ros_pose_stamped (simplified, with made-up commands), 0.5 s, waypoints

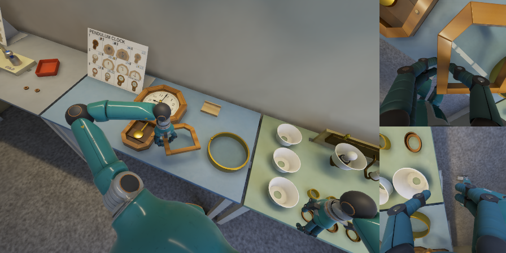R 353 -349 202, 0 0 -100, -100 -4 0, 47, tips 0 -33 145, 12 32 146, -12 32 146. L 382 293 119, 1 -2 -100, 72 -70 2, 17, tips 0 18 145, 12 -16 146, -12 -16 146. Base. Camera 31 13 907, 52 23 -82, 50 -86 7
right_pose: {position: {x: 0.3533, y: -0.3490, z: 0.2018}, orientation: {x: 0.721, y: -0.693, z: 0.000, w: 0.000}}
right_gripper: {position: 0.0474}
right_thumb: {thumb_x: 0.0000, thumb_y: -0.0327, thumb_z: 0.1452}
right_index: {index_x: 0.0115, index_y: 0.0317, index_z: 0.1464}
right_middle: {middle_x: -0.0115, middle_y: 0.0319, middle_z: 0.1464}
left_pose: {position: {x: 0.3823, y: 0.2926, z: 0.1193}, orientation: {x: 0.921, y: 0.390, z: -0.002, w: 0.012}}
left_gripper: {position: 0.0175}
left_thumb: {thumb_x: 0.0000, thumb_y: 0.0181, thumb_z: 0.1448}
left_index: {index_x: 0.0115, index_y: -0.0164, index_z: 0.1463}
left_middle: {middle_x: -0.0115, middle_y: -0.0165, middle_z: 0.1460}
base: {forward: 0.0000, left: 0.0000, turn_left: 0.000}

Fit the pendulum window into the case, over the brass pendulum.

right_pose: {position: {x: 0.3531, y: -0.3489, z: 0.2017}, orientation: {x: 0.721, y: -0.693, z: -0.001, w: 0.000}}
right_thumb: {thumb_x: 0.0000, thumb_y: -0.0325, thumb_z: 0.1452}
right_index: {index_x: 0.0115, index_y: 0.0315, index_z: 0.1464}
right_middle: {middle_x: -0.0115, middle_y: 0.0322, middle_z: 0.1464}
left_pose: {position: {x: 0.3867, y: 0.3238, z: 0.1194}, orientation: {x: 0.738, y: 0.675, z: 0.003, w: 0.002}}
left_gripper: {position: 0.0026}
left_thumb: {thumb_x: 0.0000, thumb_y: -0.0116, thumb_z: 0.1286}
left_index: {index_x: 0.0115, index_y: 0.0093, index_z: 0.1344}
left_middle: {middle_x: -0.0115, middle_y: 0.0071, middle_z: 0.1358}
base: {forward: 0.0001, left: 0.0002, turn_left: 0.000}
